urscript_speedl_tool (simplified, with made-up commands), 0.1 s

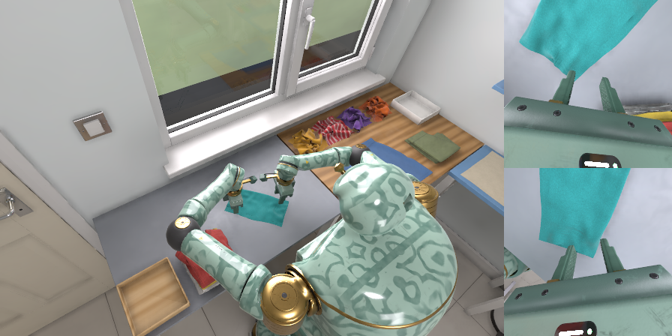R 163 984 612, -4 100 -2, -26 1 96, 42. L -24 983 561, 3 100 0, 27 -1 -96, 42. Base. Camera 1049, 4 79 61, 100 -5 0

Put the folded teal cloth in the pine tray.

right: speedl(in_tool([0.031, 0.058, -0.009, 0.02, 0.10, -0.61]), a=5)
right: rq_move(158)
left: speedl(in_tool([0.044, 0.052, -0.009, 0.05, 0.08, -0.64]), a=5)
left: rq_move(163)
set_base([0.000, 0.000, 0.00])
